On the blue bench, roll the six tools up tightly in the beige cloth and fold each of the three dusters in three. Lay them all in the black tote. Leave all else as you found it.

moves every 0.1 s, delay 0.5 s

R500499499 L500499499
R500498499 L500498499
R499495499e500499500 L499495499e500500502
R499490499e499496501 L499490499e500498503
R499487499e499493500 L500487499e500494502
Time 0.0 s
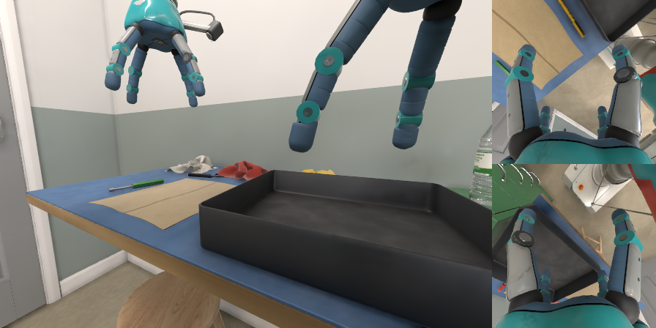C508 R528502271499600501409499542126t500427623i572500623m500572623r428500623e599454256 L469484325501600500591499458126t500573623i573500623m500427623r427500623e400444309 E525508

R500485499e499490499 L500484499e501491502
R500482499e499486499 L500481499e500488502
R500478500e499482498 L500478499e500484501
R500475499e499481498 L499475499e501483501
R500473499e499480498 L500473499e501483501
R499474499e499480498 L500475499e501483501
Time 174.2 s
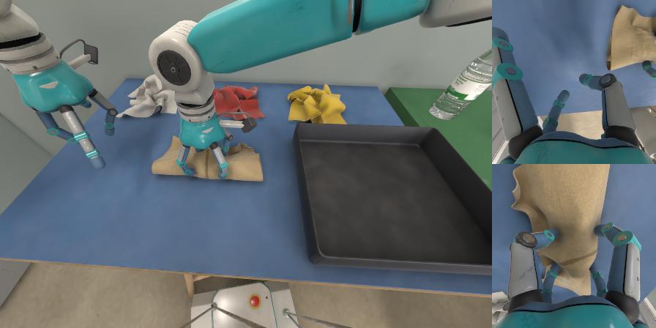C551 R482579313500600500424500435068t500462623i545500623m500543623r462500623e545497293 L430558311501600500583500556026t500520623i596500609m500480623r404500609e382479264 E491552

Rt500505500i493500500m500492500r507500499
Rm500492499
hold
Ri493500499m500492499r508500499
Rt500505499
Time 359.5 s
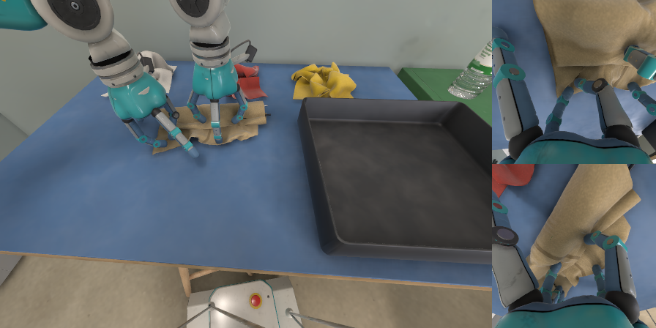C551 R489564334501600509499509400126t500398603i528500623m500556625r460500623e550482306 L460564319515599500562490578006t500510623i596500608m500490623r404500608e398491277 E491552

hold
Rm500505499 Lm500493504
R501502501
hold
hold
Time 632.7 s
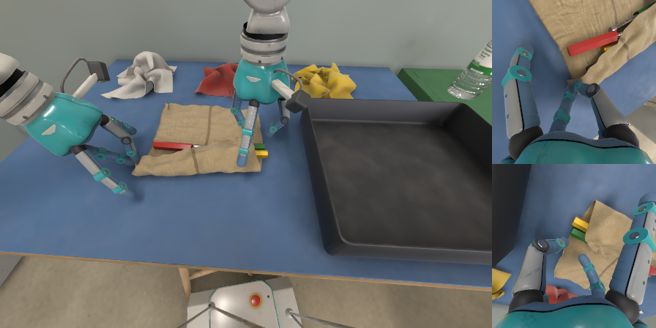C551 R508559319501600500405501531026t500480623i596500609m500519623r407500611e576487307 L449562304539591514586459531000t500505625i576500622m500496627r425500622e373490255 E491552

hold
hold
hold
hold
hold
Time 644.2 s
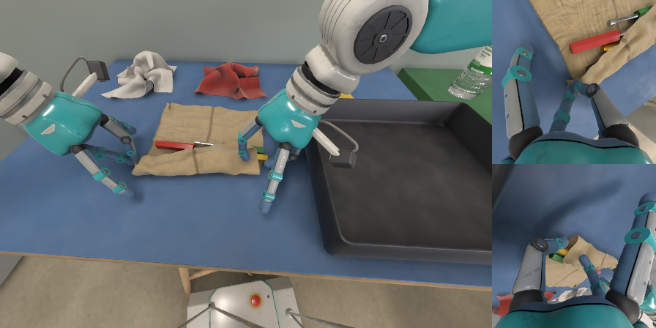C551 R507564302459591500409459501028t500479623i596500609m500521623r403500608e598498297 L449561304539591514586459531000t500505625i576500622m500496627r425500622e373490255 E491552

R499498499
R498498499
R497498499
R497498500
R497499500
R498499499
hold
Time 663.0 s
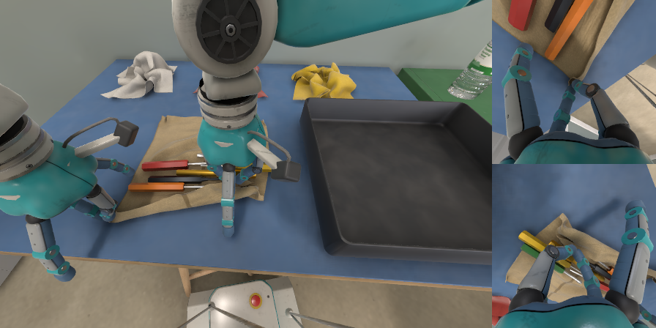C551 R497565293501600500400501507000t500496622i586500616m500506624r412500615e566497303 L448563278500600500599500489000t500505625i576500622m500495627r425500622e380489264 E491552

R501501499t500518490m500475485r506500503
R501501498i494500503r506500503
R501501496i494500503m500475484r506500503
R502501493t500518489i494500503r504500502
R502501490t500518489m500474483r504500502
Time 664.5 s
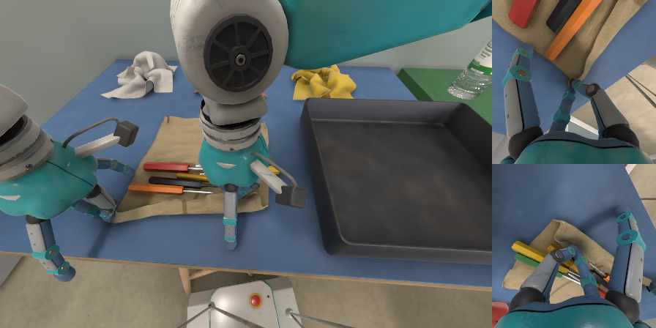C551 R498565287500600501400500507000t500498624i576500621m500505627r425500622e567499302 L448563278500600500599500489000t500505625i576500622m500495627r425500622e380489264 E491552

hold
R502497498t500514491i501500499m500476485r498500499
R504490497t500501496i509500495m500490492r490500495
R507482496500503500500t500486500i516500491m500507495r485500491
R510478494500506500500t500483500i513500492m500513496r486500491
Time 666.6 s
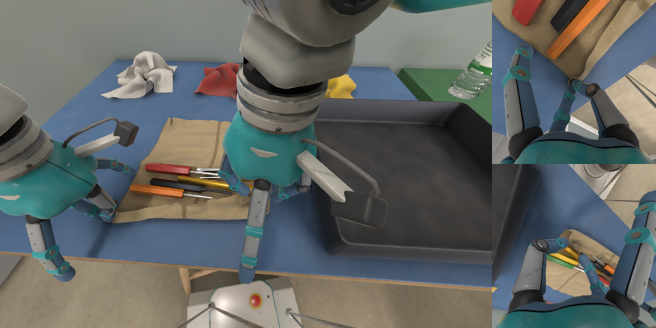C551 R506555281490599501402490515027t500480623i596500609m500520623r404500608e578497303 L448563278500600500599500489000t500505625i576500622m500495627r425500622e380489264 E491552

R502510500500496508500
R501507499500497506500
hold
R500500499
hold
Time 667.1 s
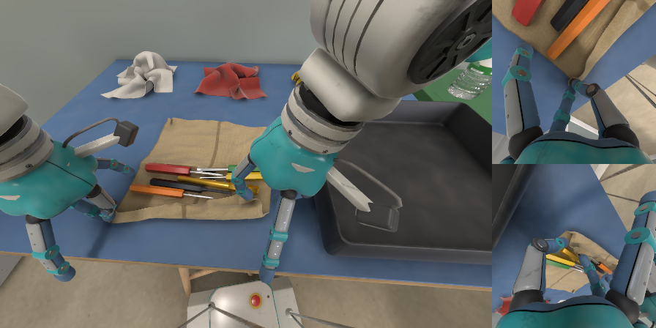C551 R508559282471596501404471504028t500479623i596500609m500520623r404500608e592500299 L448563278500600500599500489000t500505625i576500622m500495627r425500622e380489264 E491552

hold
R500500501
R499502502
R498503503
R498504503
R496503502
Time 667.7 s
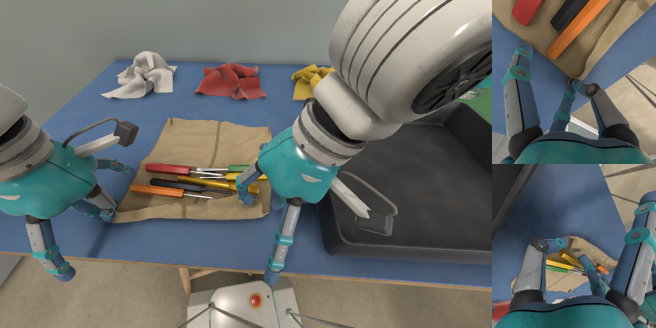C551 R508562282466594500406466501028t500479623i596500609m500520623r404500608e595501297 L448563278500600500599500489000t500505625i576500622m500495627r425500622e380489264 E491552

R494501501
R493500500
R494499500
R495498500
R496498499
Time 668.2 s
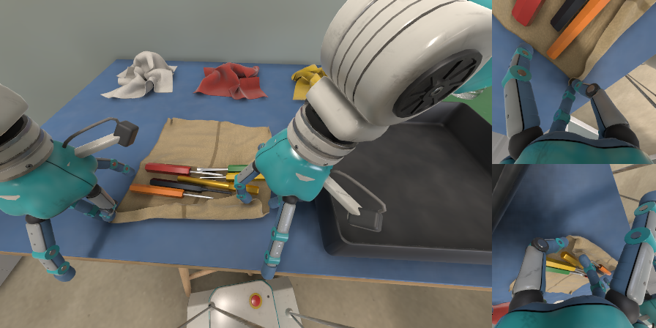C551 R507564283466594500406466501028t500479623i596500609m500520623r404500608e594502297 L448563278500600500599500489000t500505625i576500622m500495627r425500622e380489264 E491552

R498499499
hold
hold
Rt500505500m500496500
Rt500506500m500495500
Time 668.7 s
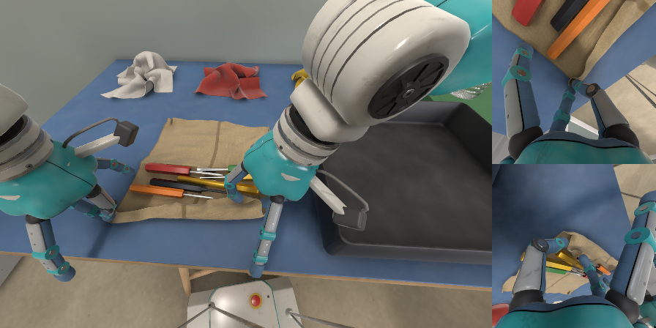C551 R504564283466594500406466501028t500479623i596500609m500520623r404500608e591503297 L448563278500600500599500489000t500505625i576500622m500495627r425500622e380489264 E491552

hold
Rt500506500m500495500
Rt500506500m500495500
Rt500506500m500495500
Rt500506500m500495500
Rt500506500m500495500
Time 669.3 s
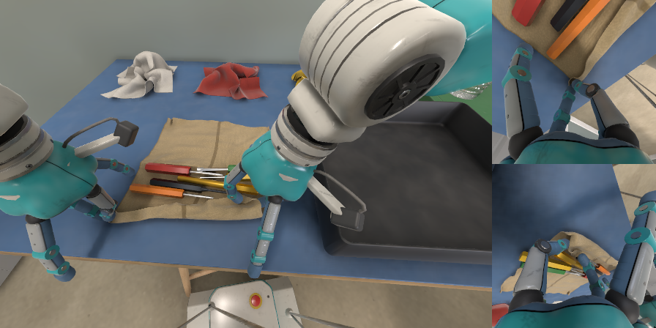C551 R503564283466594500406466501019t500485623i596500609m500517623r404500608e591503297 L448563278500600500599500489000t500505625i576500622m500495627r425500622e380489264 E491552

Rt500506500m500495500
Rt500506500m500494500
Rt500506499m500494499
Rm500491501
Rm500490500
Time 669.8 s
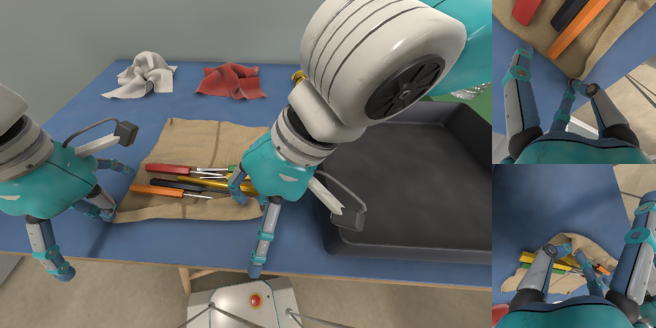C551 R503564283466594500406466501002t500494624i596500609m500510624r404500608e591503297 L448563278500600500599500489000t500505625i576500622m500495627r425500622e380489264 E491552

Rt500511494i498500501m500485491r502500502
Rt500516491i495500504m500477483r504500503
Rt500519488i495500504m500473479r505500504
Ri495500504r505500504
Ri495500504r505500504
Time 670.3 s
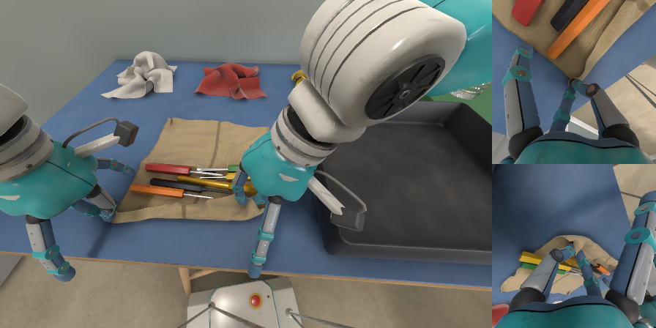C551 R503564283466594500406466501000t500496625i596500609m500509628r404500608e591503297 L448563278500600500599500489000t500505625i576500622m500495627r425500622e380489264 E491552

Ri495500504r505500504
Ri494500504r506500504
Ri494500504r506500504
Ri494500504r506500503
Ri494500503r506500503
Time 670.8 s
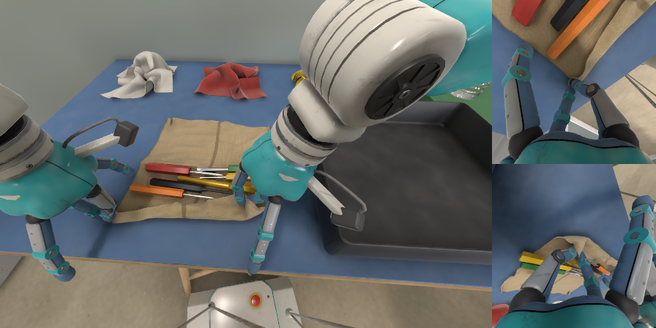C551 R504564283466594501406466501000t500500623i590500614m500511627r410500613e591503297 L448563278500600500599500489000t500505625i576500622m500495627r425500622e380489264 E491552

Rr506500503
Ri497500502
Ri496500502r504500502
Rr504500502
Ri499500500
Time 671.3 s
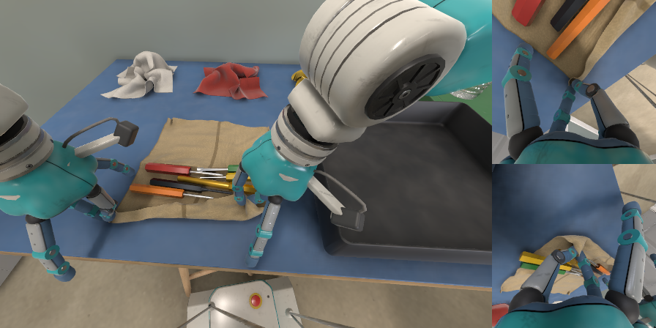C551 R503564283466594500406466501000t500500623i582500619m500511627r418500618e591503297 L448563278500600500599500489000t500505625i576500622m500495627r425500622e380489264 E491552

Ri499500500
Ri499500500
Rt500511493m500477486
Rt500508496m500482490
R501497499i501500500r499500500
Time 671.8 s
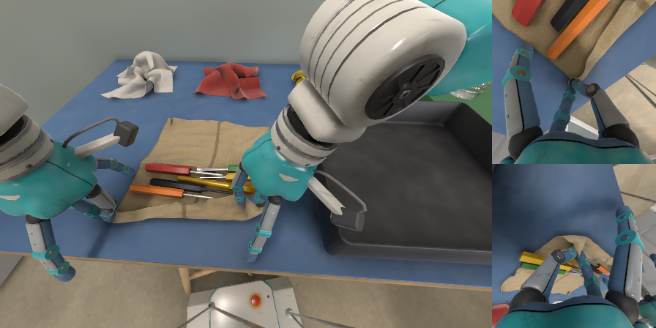C551 R503564283466594500406466501000t500500623i576500622m500511627r424500621e591503297 L448563278500600500599500489000t500505625i576500622m500495627r425500622e380489264 E491552

R501496498
R501494498
R501492497i501500499
R501492497m500480489
R501493497t500508495i499500500e500495503
R501495498r501500500
R501496498m500479488
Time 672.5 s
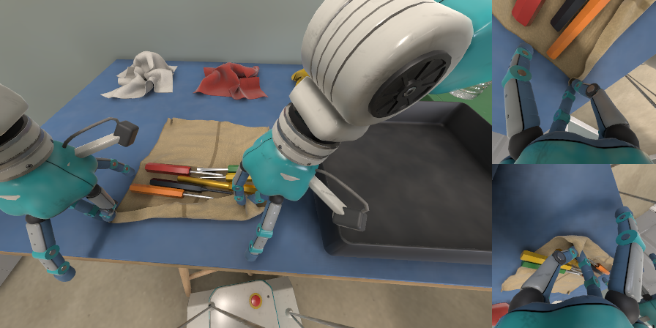C551 R504563283466594500406466501000t500501623i576500622m500512627r423500621e591502297 L448563278500600500599500489000t500505625i576500622m500495627r425500622e380489264 E491552

Rt500509495
Rm500478488
Rt500509494
Rm500477487
Rt500510494
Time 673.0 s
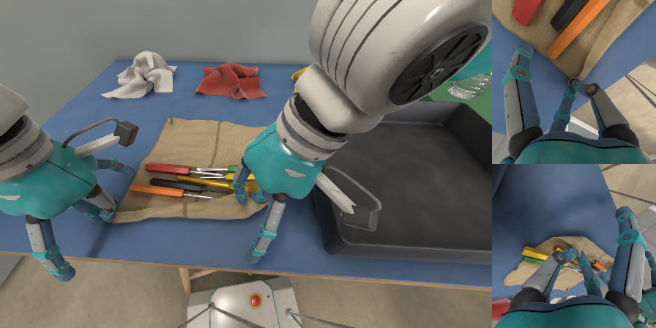C551 R504560282466594500406466501000t500501623i576500621m500512627r424500622e592500298 L448563278500600500599500489000t500505625i576500622m500495627r425500622e380489264 E491552

R500497497500498497500 L500497499
R501496494500496494500m500476486 L500495498
R502495491501494491500t500511493 L501493497
R502494488501492489500m500475485 L501492496
R502497487501490489500 L501494493
R501502487501488490500 L501497491
R501504487501488492500t500512492m500474484 L501500491
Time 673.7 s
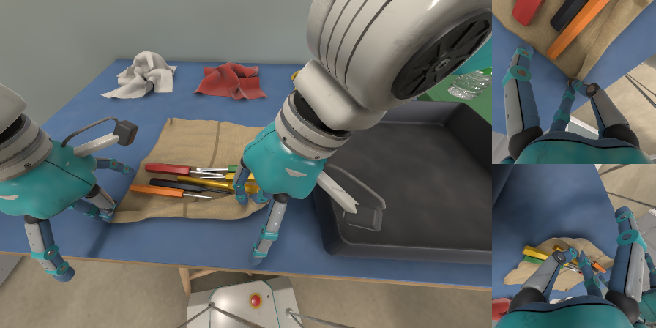C551 R504559281470595499405470499000t500501623i576500621m500512627r424500621e589499300 L448562278500600500599500490000t500505625i576500622m500495627r425500622e380488265 E491552

R501506488502489492500 L501502492
R501507490502491493500 L501503492
R501507492502493494500m500473483 L500504493
R501505494501495495500t500513492 L500503494
R501503496501497496500 L501501496
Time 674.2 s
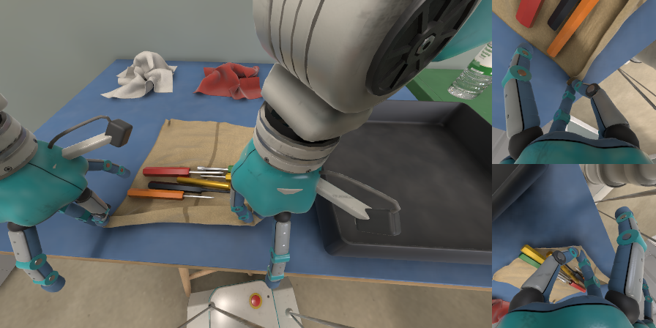C551 R506560274489599498403489479000t500501623i576500621m500512627r424500621e577496303 L449561275500600500599500489000t500505625i576500622m500495627r425500622e380488264 E491552

R500501498t500513491m500472482 L501500498
hold
Rt500514491
Rm500471481
Rt500514491
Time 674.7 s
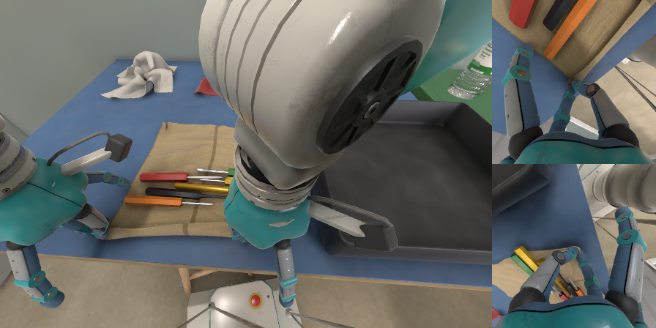C551 R506563271500600500405500467000t500501623i576500621m500511627r424500621e569497303 L449563272500600500599500489000t500505625i576500622m500495627r425500622e380490263 E491552

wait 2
R500499499500496500500
R500499498500492500500 L500499499
R500500498500489500500m500470481
R500500499500487500500r501500501 L500500498
R500500499500485500500
R500500499500485500500t500512492m500473483 L500500498
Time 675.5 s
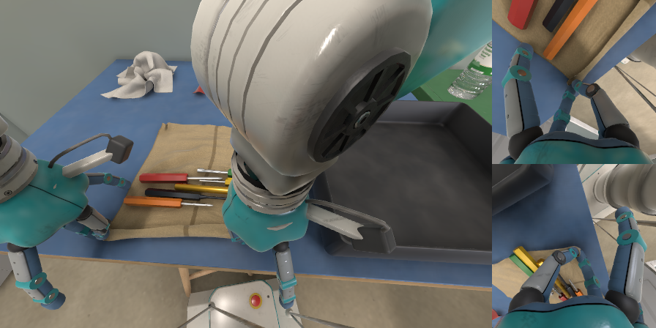C551 R506564271500600500406500465000t500501623i576500621m500512627r424500621e569497303 L449563272500600500599500489000t500505625i576500622m500495627r425500622e380491263 E491552

R500500498500485500500t500510494m500476486
R500500498500485500500 L501500499
R500499499500486500500t500511493m500475485 L501500499
R500499499499488500500 L500500498
R500500499499490500500 L500500498e501498502
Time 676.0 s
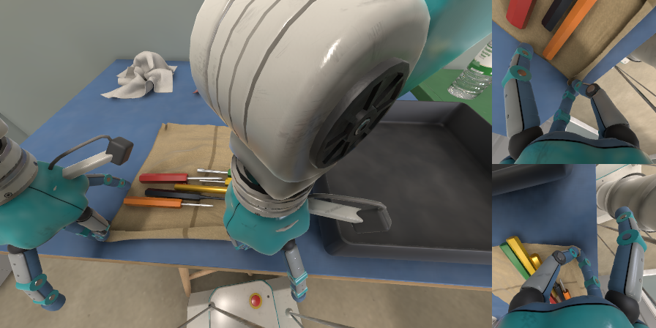C551 R506564271500600500420500441000t500501623i576500621m500512627r425500622e567494304 L449563271500600500599500489000t500505625i576500622m500495627r425500622e380491263 E491552

R500500499500493500500m500474484
Rt500512492
Rm500473483
hold
hold
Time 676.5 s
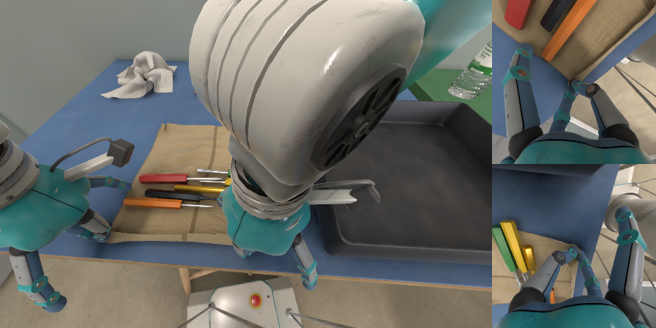C551 R506565270500600500434500424000t500501623i576500621m500512627r425500622e566492305 L449564271500600500599500489000t500505625i576500622m500495627r425500622e380491263 E491552

Rt500513492m500472483
Rm500472482
hold
Rt500513491m500471481
Rt500509493i502500499m500475484r497500498 Lt500486491i502500499m500525486r497500499
Rt500497498i510500495m500488491r489500494 Lt500498495i510500495m500509493r489500494
Rt500483500i513500493m500503495r484500490 Lt500510498i517500490m500489498r487500493
Rt500481501i515500490m500508497r485500491 Lt500514499m500483498r485500491
Rt500481501i512500491m500510499r489500492 Lt500515501i511500492m500483495r487500491
Rt500492501i509500493m500508501r492500494 Lt500508501i507500494m500490498
Rt500498500i505500496m500503500 Lt500502500
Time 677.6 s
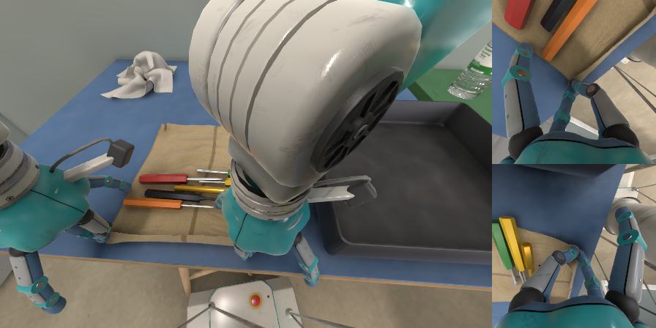C551 R506565270500600500436500423000t500499622i581500619m500511626r419500619e565491305 L449564271500600500599500489000t500506623i581500619m500495627r419500619e380490264 E491552

Lm500500501
Lt500499500i501500499
hold
hold
hold
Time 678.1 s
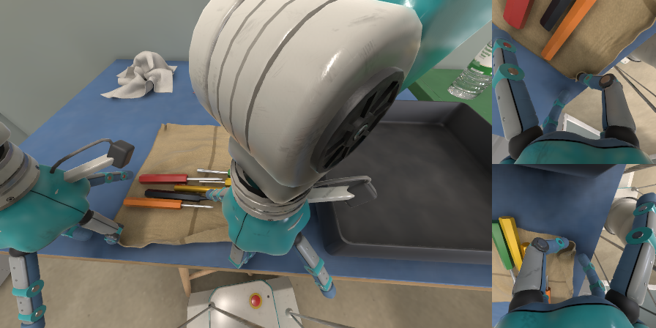C551 R506565270500600500436500423025t500480623i596500609m500519623r405500610e565491305 L449564271500600500599500489025t500520623i595500609m500481623r405500609e380490264 E491552

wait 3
R501499496 L499500496
R502500493 L498500493
R504500489 L496499489
R505498486 L494497487
R505494488501499500500 L493494488
R505489492501500500500 L492491490
R505486499500504500500 L492489495500495500500
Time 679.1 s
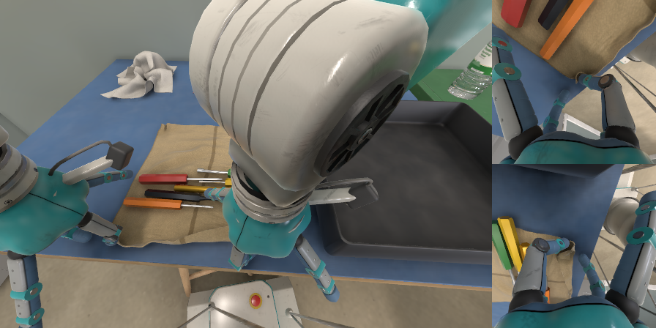C551 R504566271500600500437500422024t500481623i596500608m500519623r404500609e563493308 L446565271500600500600500491024t500519623i596500608m500481624r404500609e378492264 E491552

R504486504500507500500 L492488500500491500500
R504486506500508500500 L491488502500490500500
R504485507500508500500 L490488503500490500500
R504485507500507499500 L490487503500490500500
R504485507500507499500 L490487503499490500500
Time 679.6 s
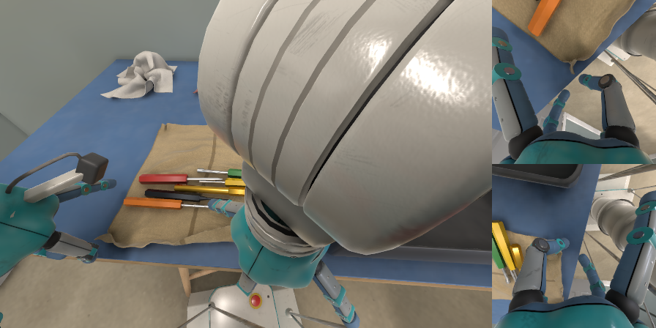C551 R509561264500600500435500424024t500481623i596500608m500519623r404500609e566492305 L445561265500600500600500492024t500519623i596500608m500481624r404500609e375489259 E491552

R503485506500507500500 L490488503500490500500
R504485506500507500500 L490488503500491501500
R504486506500506500500 L491488502500491501500
R503488505500505500500 L492489502500492500500
R502491504500504500500 L494492502500494500500
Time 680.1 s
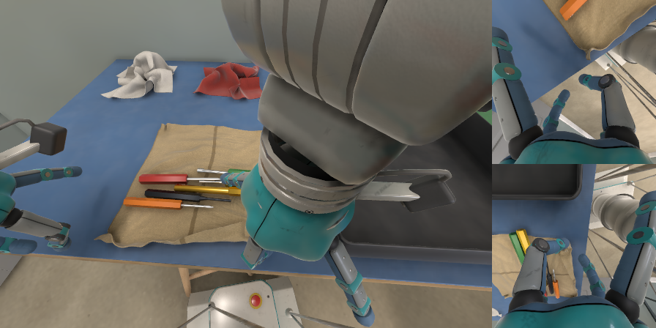C551 R511553269500600500424500436024t500481623i596500608m500519623r404500609e570487307 L439554267500600500599500514024t500519623i596500608m500481624r404500609e370483255 E491552

R501493502500503500500 L496494501500496500500
R501496501500502500500 L498496500
hold
hold
hold
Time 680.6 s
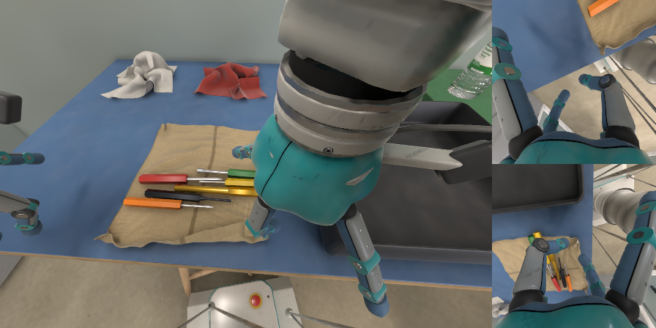C551 R513547271500600500418500443024t500481623i596500608m500519623r404500609e573483308 L435549268500600500596500527024t500519623i596500608m500481624r404500609e367478252 E491552

Rt500493503i497500503m500508503r503500503
Rt500475506i490500508m500525506r511500508
Rt500460503i482500512m500543503r518500512
Rt500455497i480500512m500545498r520500512
Ri485500508m500533495
hold
Rm500507497
